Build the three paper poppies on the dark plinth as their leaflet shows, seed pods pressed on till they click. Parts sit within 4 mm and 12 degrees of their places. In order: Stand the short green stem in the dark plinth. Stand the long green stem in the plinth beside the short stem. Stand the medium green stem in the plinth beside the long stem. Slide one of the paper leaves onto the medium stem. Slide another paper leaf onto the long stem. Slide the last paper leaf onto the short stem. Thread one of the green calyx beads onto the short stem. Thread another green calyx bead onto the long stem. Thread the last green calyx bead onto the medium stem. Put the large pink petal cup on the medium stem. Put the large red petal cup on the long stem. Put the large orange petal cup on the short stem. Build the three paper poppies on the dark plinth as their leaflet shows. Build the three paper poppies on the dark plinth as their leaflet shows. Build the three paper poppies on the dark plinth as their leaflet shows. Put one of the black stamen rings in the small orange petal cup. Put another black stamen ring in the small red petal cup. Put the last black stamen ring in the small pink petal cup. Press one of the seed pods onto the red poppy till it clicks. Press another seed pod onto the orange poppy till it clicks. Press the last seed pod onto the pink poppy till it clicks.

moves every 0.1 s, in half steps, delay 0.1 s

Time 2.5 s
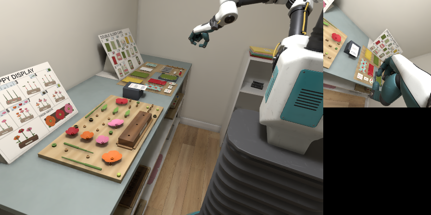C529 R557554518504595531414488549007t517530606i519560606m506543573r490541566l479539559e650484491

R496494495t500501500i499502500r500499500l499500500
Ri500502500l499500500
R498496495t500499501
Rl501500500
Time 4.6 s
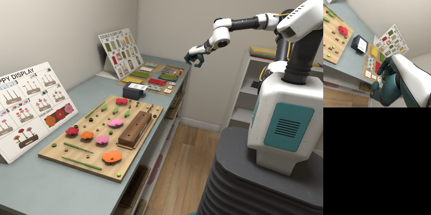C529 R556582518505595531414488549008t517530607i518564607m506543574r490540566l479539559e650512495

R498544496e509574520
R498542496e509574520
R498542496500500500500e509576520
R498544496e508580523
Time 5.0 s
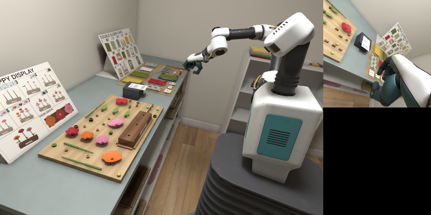C529 R556591518505595531414488549008t517530607i518564607m506543574r490540566l479539559e651526497

R501542497e508582523
R501540497e508582523
R500536496e507582521
R500532496e508582518
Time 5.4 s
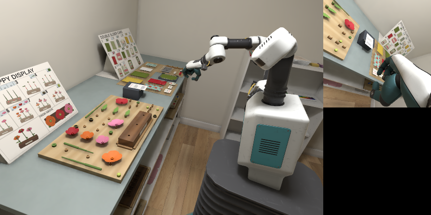C529 R556601518505595531414488549008t517530607i518564607m506543574r490540566l479539559e652541500

R500520496501500502500e508572514
R502508495e508548512
R502496495
hold
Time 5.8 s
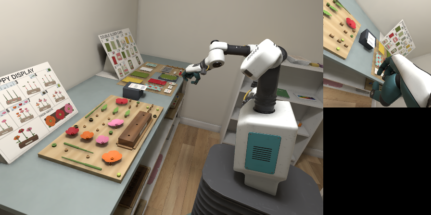C529 R556605518504595531414487549008t517530607i518564607m506543574r490540566l479539559e654554502

hold
hold
hold
B501500502
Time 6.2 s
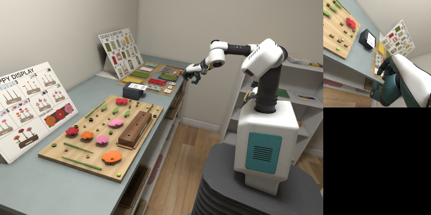C529 R556605518504595531414487549008t517530607i518564607m506543574r490540566l479539559e654553502

B503500510
B505501522
B508502535
B512502546
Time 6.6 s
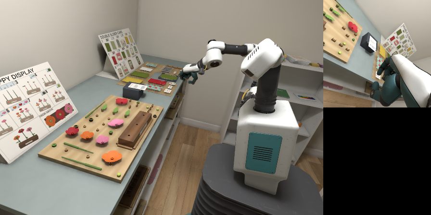C529 R550605516502595531412487545008t517530607i518564607m506543574r490540566l479539559e649553504

B514502556
B516503564
B518504571
B519504576
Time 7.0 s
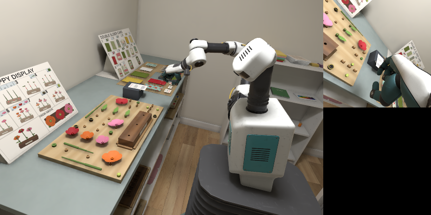C529 R523605504497595531405487529008t517530607i518564607m506543574r490540566l479539559e626553509

B519504577
B519504579
B519504576
B518504572
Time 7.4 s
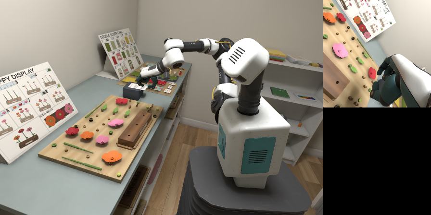C529 R491605481490595530401488507008t517530607i518564607m506543574r490540566l479539559e591553509

B516503567
B514503559
B512502549
B510501538
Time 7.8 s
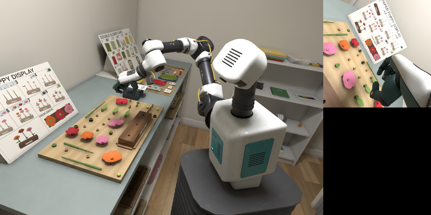C529 R470605457485595527402488488008t517530607i518564607m506543574r490540566l479539559e561553503

B507501526
B503501514
hold
hold
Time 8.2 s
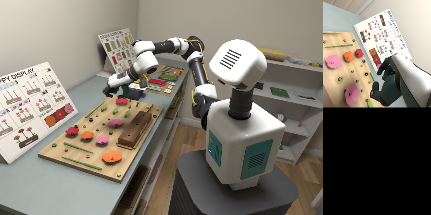C529 R464605447483595526403488481008t517530607i518564607m506543574r490540566l479539559e549553499

hold
hold
hold
hold
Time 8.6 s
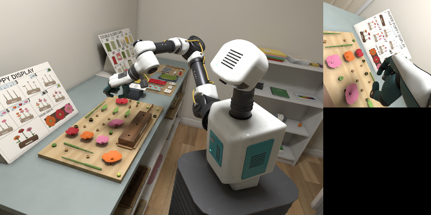C529 R464605448483595526403487481008t517530607i518564607m506543574r490540566l479539559e549553499

hold
E497499
E479492
E449480
E416466
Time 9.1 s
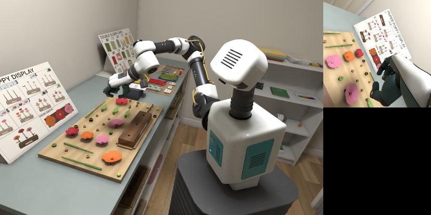C529 R464605448483595526403487481008t517530607i518564607m506543574r490540566l479539559e549553499

E391456
E381452
E390456
E416467
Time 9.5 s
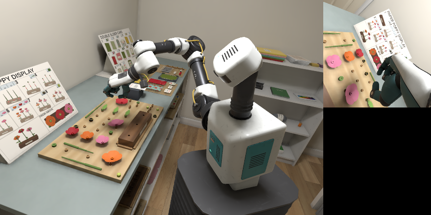C529 R464605448483595526403487481008t517530607i518564607m506543574r490540566l479539559e549553499

hold
hold
hold
hold
